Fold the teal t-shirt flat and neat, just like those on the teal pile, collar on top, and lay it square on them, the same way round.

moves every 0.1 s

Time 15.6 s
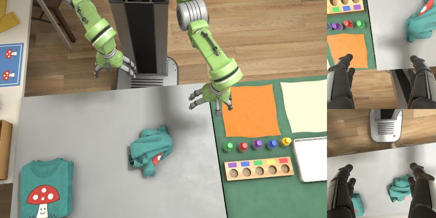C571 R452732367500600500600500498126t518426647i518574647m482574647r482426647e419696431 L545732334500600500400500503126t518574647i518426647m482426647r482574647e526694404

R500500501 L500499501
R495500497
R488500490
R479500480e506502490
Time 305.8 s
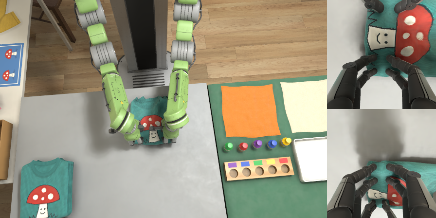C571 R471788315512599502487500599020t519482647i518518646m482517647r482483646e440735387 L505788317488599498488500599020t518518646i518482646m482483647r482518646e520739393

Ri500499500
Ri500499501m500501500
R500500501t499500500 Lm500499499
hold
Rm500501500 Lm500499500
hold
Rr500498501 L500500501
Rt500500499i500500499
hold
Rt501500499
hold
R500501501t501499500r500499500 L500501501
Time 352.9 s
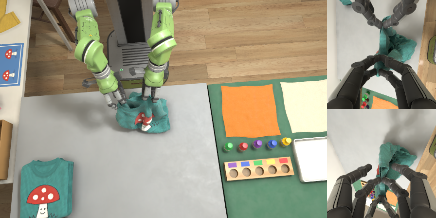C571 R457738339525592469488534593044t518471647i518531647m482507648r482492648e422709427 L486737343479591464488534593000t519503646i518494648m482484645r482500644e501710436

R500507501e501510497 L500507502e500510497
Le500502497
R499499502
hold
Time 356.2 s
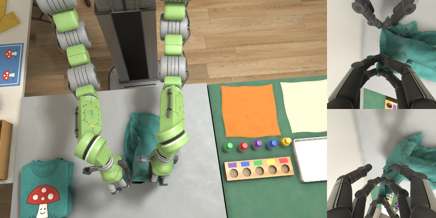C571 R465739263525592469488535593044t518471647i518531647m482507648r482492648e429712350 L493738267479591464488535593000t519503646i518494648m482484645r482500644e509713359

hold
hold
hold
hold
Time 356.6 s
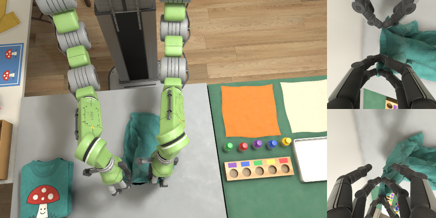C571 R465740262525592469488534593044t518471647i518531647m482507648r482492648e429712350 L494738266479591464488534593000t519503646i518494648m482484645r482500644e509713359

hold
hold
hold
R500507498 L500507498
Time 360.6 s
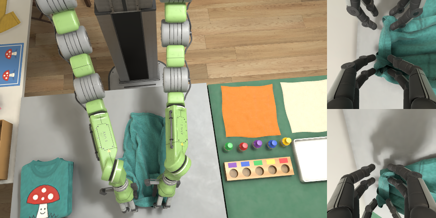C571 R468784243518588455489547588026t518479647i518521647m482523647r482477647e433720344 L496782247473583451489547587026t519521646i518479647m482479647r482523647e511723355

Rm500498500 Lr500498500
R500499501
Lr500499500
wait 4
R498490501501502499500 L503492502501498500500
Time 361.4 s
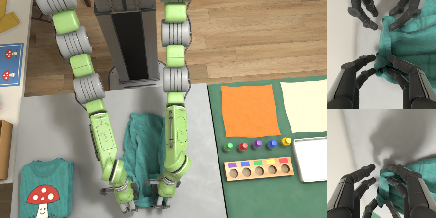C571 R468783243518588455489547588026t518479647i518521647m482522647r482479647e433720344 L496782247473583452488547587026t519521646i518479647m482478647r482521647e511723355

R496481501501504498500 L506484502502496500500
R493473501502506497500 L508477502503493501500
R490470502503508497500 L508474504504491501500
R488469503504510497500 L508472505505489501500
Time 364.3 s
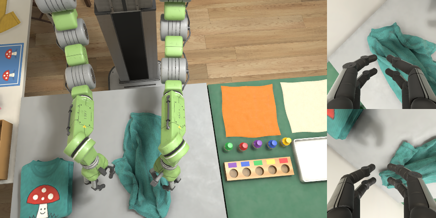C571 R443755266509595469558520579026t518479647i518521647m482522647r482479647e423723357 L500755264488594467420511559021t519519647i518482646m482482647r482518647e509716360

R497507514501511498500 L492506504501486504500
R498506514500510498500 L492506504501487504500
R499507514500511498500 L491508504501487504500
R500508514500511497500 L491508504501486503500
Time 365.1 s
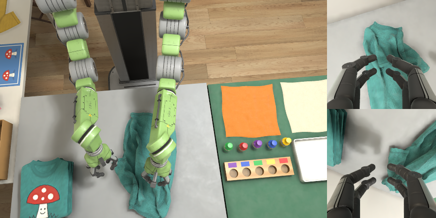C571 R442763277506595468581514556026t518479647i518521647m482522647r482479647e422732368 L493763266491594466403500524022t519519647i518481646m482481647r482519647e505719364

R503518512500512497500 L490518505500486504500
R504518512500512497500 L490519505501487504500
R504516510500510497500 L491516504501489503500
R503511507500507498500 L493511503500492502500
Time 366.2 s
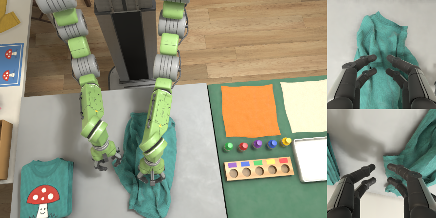C571 R444773282504594467593509536026t518479647i518521647m482522647r482479647e421738374 L488773268494594465400493500022t519519647i518481646m482481647r482519647e503722367

hold
hold
hold
R505500501500500499500 L502500501500499501500
R511500501500499498500 L504501500500498502500
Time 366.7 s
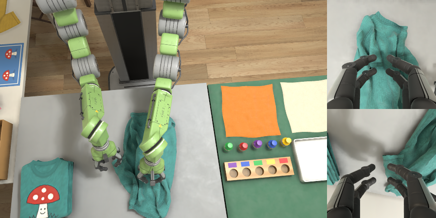C571 R445773282504594467593509536026t518479647i518521647m482522647r482479647e422738374 L488773268493593465400493499022t519519647i518481646m482481647r482519647e503723366

R517501501500499497500 L507503498500497502500
R520503501500499496500 L509505497500496503500
R519504501500498496500 L509506498500495503500
R517505501500498496500 L508507499500495503500
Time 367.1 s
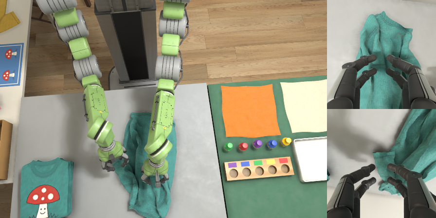C571 R453775282509594467592504538026t518479647i518521647m482522647r482479647e423738373 L491776267491593465401488494022t519519647i518481646m482481647r482519647e505723366

R514507501501498495500 L505508499500496503500
R510508501500498495500 L504509499500496503500
R506509501500499497500 L502510500500497503500
R504511501500500498500 L501511501
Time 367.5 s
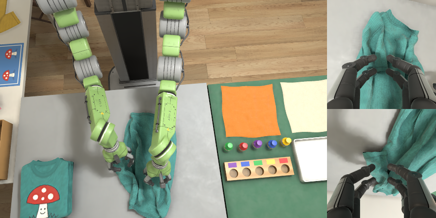C571 R458779282515593468592499540026t518479647i518521647m482522647r482479647e424739373 L493780266489593465402484488022t519519647i518481646m482481647r482519647e506724365

R503513500 L500513502
R501516501 L500514502
R500514501 L500513501
R500511501 L500509501
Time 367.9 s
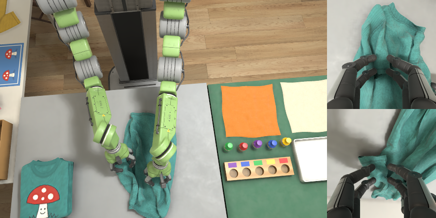C571 R458785282516593468592498540026t518479647i518521647m482522647r482479647e424740374 L493786266489593465402484488022t519519647i518481646m482481647r482519647e506725366

R500505501 L499505501
R500502501
Lm500499500
hold
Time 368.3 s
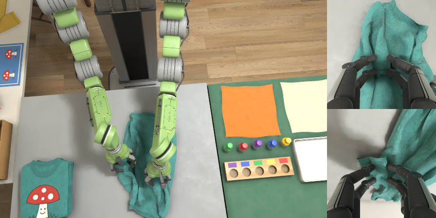C571 R459786282516593468592498540026t518479647i518521647m482522647r482479647e423741374 L493787266489593465402484488022t519519647i518481646m482481646r482519647e506726366

hold
hold
hold
L501500501m500499500
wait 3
Lm500498501
Rt500505500i500496500m500496500r500505500 Lt500496500i500503500m500502501r500496500
R500500501t500506500i500495500m500495500r500506500 L499500500t500495500i500505500m500504500r500495500
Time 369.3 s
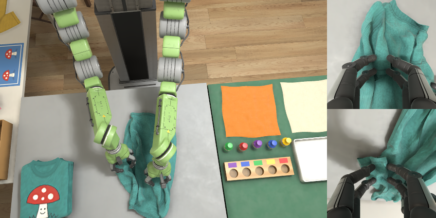C571 R459786282516593468592498540024t518480647i518521647m482521647r482479647e423741374 L493787266489593465402484488020t519518647i518481646m482482646r482518647e506726366

Rt500506500i500495500m500495500r500506500 L499501500t500494500m500505500r500495500
R500501502500499500500t500506500i500495500m500494500r500506500 L499501500499500500500t500495500i500505500m500505500r500495500
Rt500506500i500495500m500495500r500506500 L499501500t500495500i500505500m500504500r500495500
R499500501t500506500i500495500m500494500r500506500 Lt500495500i500505500m500504500r500495500
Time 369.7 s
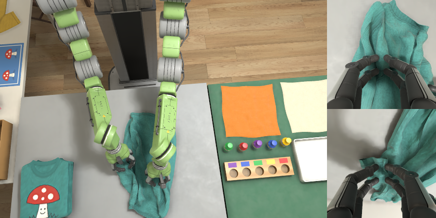C571 R459787282517593468591498541010t518488647i518514647m482514647r482487647e423741374 L493788266489593464402484488007t519511647i518487647m482487646r482512647e506726365

Rt500506500i500495500m500494500r500506500 Lt500495500i500505500m500504500r500494500
Rt500506500i500495500m500494500r500506500 L500500501t500495500i500505500m500504500r500494500
Rt500506500i500495500m500494500r500506500 Lt500495500i500505500m500504500r500494499
Rt500506499i500494499m500494499r500506499 Lt500494500i500505500m500505500r500493499
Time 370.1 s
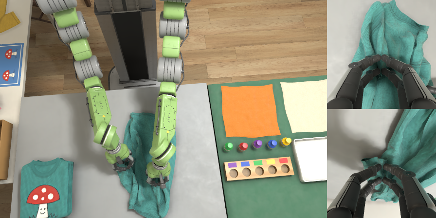C571 R458787282517593468591498541001t518493648i518511647m482509647r482493647e423741374 L493788266489593464402484488000t519506647i518491647m482490647r482508647e506726365

Rt500506499i500493499m500494499r500507499 Li500507499m500505500r500493499
Rt500503498i500497498m500493499r500506499 Li500508499m500506500
Rt500505498i500494498r500505498 Lt500489495i500515493m500514494r500485493
Rt500518491i500476488m500478488r500523487 Lt500477486i500532480m500531482r500468480
Rt500529482i500461475m500464474r500537473 Lt500467477i500544465m500543467r500455465
Rt500535476i500453465m500457464r500544463 Lt500466476i500546463m500545465r500453462
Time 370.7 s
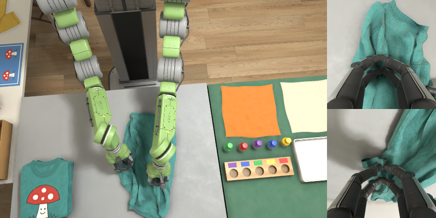C571 R458787282517593468591498541000t518496648i518511648m482505647r482496647e423741374 L493788266489593464402484488000t519502647i518493648m482491648r482507648e506726365

hold
Rr500543464
Rm500458466 Lt499468476
R500498501 L500499501
R500494501 L500495501
R499490500 L501490500t500468477
R498486500 L502483500
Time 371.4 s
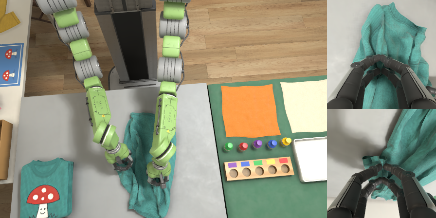C571 R458784282517593468591498541000t518496648i518511648m482505647r482496647e423740374 L493785266489593464402484488000t518502647i518493648m482491648r482507648e506725366

R497482499499501500500 L503479500m500545465
R496481498 L504479499500499500500
R494482497500501501500 L505480499e501495494
R492483495500501502500 L507481498501499499500e501496494
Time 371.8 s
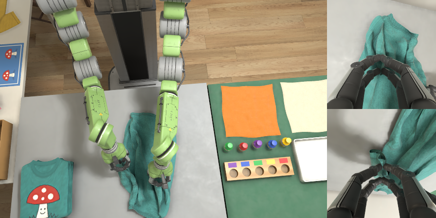C571 R456777281515593467592499539000t518496648i518511648m482505647r482496647e423739373 L495777265489593464402484487000t519502647i518493648m482491648r482507648e507723365

R491484493500501502500 L509482497501499498500e502495492
R489484491500500502500 L511482496500499497500e502492492
R488486491500500502500e500494493 L512484497e503491494
R489489492500501502500e499492491 L510488498500500498500e502495496
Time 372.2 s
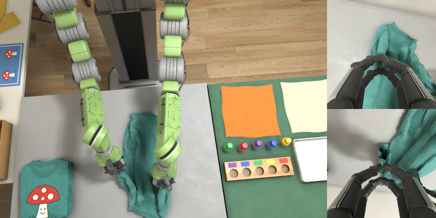C571 R451771277513594467592501539000t518496648i518511648m482505647r482496647e423736369 L500770263493593465402487486000t519502647i518493648m482491648r482507648e508721363

R492493495 L507492499
hold
L501499501
R500499501
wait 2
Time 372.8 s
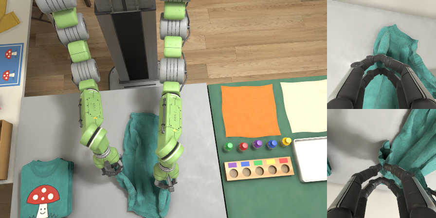C571 R450770275512594467592502538000t518496648i518511648m482505647r482496647e423734367 L501769263493593465402488486000t519502647i518493648m482491648r482507648e508720362

hold
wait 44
R497497498 L505494501500499500500
R493495494 L511489501
R490494490499500501500 L518486502500499500500
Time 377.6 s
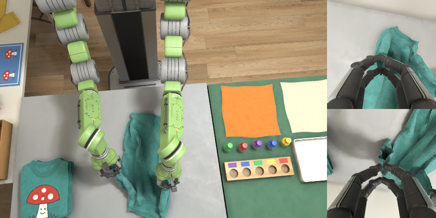C571 R448769274512594467592502538000t518496648i518511648m482505647r482496647e423733366 L503767263494593464402488485000t519502647i518493648m482491648r482507648e509719362

R488494488 L523485503
R486495488 L526486503500499500500
R486497488 L526490503501498501500
R486498488 L526494503
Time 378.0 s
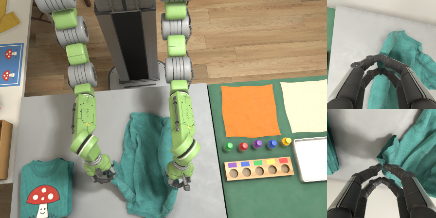C571 R443767268511594466592503538000t518496648i518511648m482505647r482496647e421731362 L514762263494593465402487483000t519502647i518493648m482491648r482507648e513717362

R486500489 L526498504
R486502489 L527503505500500501500
R486504489500499499500 L527507506
R487506490 L526510507499500501500
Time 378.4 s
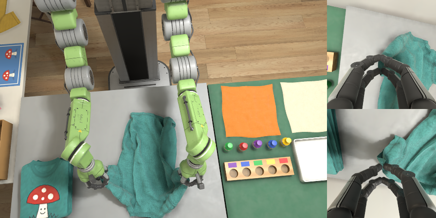C571 R437768263512594467592502539000t518496648i518511648m482505647r482496647e419729358 L525763265493593465402486483000t519502647i518493648m482491648r482507648e519718362

R487508491 L525512508499501501500
R488509492499500499500 L523513508500501502500
R489509492 L521515508
R491510493500500499500 L518518508500500502500
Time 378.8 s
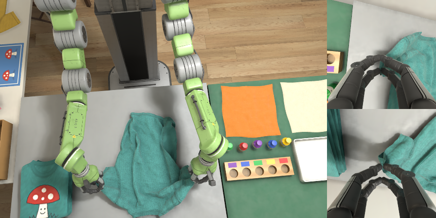C571 R432772259513593467592501539000t518496648i518511648m482505647r482496647e417729356 L535769268490593465403483484000t519502647i518493648m482491648r482507648e523720365

R493510495 L515521509499501502500
R494509497 L512518508
R495507498499500499500 L508513506500500501500
L504506503
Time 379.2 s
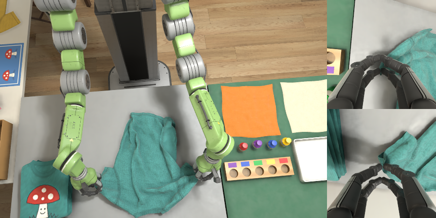C571 R429777257514593467592500539000t518496648i518511648m482505647r482496647e416729354 L541777271487593465403481485000t519502647i518493648m482491648r482507648e526723367

hold
L499499501
hold
hold
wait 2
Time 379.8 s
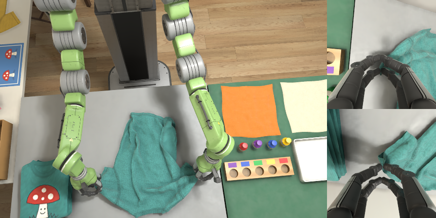C571 R429777257514593467592500539000t518496648i518511648m482505647r482496647e416729355 L541777270487593465403481485000t519502647i518493648m482491648r482507648e526723367

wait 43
R499498501 L502497501
R499497500501500500500 L505495501
R498496500 L509493501499501500500
R497495500 L512492502
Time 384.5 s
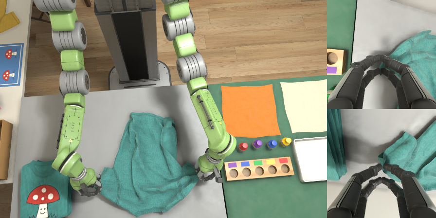C571 R429776256514593467592500539000t518496648i518512648m482505647r482496647e415728354 L543776270487592464403481485000t519502647i518493648m482491648r482507648e527722366

R497495501500499500500 L513492502
R497495501 L513493502
R497496501501500500500 L514494502
R498496501 L514495502
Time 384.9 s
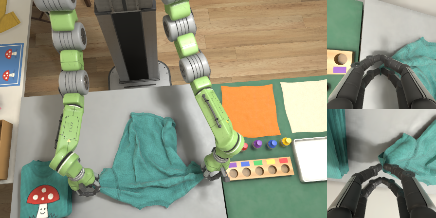C571 R428774256515594468592500540000t518496648i518512648m482505647r482496647e415728353 L548773271487592464403481486000t519502647i518493648m482491648r482507648e530721366

R498496501 L511497503
L508498503
R499498501
hold
